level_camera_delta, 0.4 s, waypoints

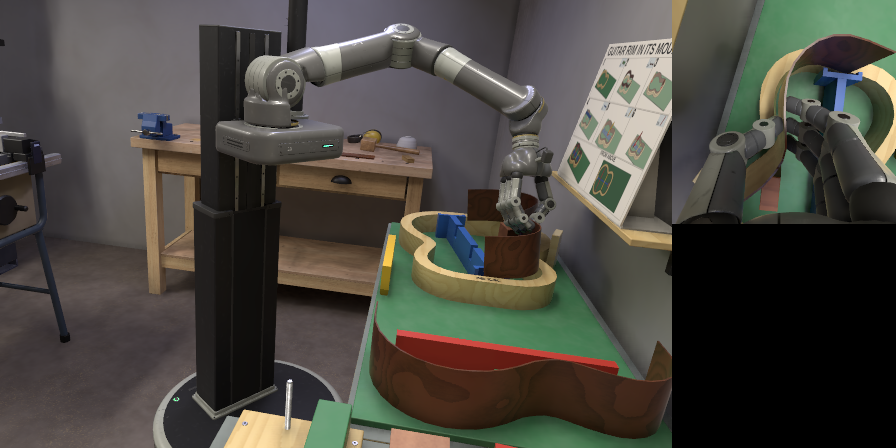R 471 340 1126, 5 91 -42, -100 2 -8, 0, tips 0 -11 175, 30 8 177, 0 9 177, -30 9 178. Base. Camera 1346, 2 32 95, 100 -7 0

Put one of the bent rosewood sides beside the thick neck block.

R502510498501500500501t500525486i500488494m500489495r500484492 B500500500
